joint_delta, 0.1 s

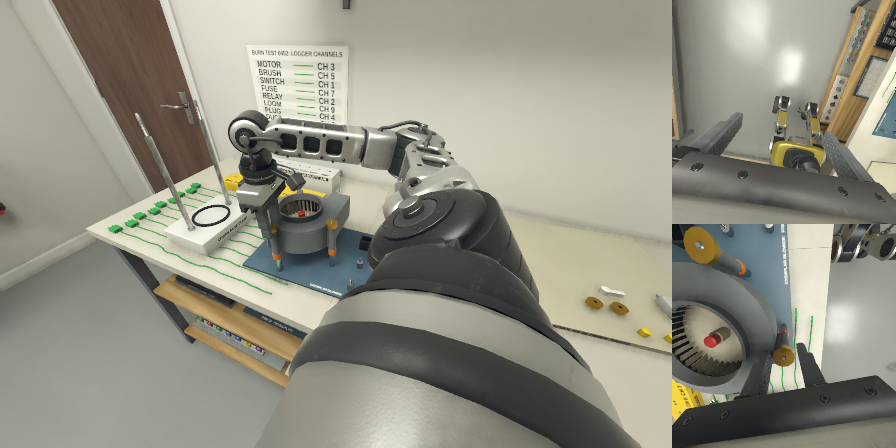R joints 52 79 -47 108 -94 98 -165, 380 -405 155, 0 0 -100, -19 98 0, 35. L joints 155 41 -110 105 -38 102 -119, 300 164 442, 0 0 -100, 0 -100 0, 110. Torso joints 406. Base. Head -66 38. Camera 75 -79 492, 32 -72 -61, -91 -41 0

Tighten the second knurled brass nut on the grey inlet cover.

R500500500500500500501500 E500500
